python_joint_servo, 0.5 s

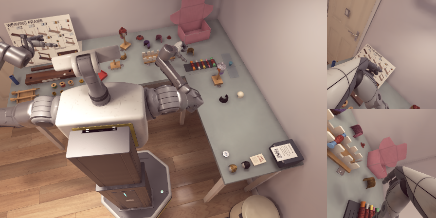R joints 24 31 -24 96 -22 -85 30, 676 -430 906, 6 -64 -77, 95 -20 24, 62, tips 10 -2 134, 16 105 136, 7 47 80, -11 43 71. L joints 8 74 22 132 -122 71 -62, 542 340 1198, 65 -62 -43, -63 -76 14, 104, tips 9 10 133, 25 -112 135, 6 -113 135, -11 -113 131. Torso joints 741. Base. Camera -411 -188 1954, 53 -4 -85, -9 -100 -1
right.servo_j([0.422, 0.534, -0.415, 1.673, -0.377, -1.491, 0.518])
right.gripper.move(0.062)
right.move_thumb(0.010, -0.002, 0.134)
right.move_index(0.016, 0.105, 0.136)
right.move_middle(0.007, 0.047, 0.080)
right.move_ring(-0.011, 0.043, 0.071)
left.servo_j([0.144, 1.289, 0.386, 2.302, -2.128, 1.235, -1.091])
left.gripper.move(0.104)
left.move_thumb(0.009, 0.010, 0.133)
left.move_index(0.025, -0.112, 0.135)
left.move_middle(0.006, -0.113, 0.135)
left.move_ring(-0.011, -0.113, 0.131)
torso.move(0.741)
base.move(0.000, 0.000, 0.000)

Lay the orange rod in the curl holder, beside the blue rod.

right.servo_j([0.309, 0.692, -0.425, 1.757, -0.190, -1.337, 0.280])
right.move_thumb(0.009, -0.003, 0.134)
left.servo_j([0.145, 1.289, 0.384, 2.301, -2.129, 1.235, -1.090])
